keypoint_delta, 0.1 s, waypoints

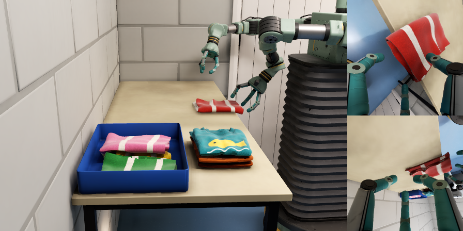R 170 357 1852, -26 82 -52, 55 -32 -78, 40, tips 0 -28 147, 24 14 147, -24 14 147. L 334 480 1652, -63 77 -6, -77 -63 -7, 100, tips 0 58 146, 50 -29 146, -51 -30 146. Base. Camera 506, 0 31 95, 100 -1 0

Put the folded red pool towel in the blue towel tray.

R500499500497502503502500496t500500500i499499500m500500500 L490526498504505502498498503t500500500i500500500m500500500 B500500500
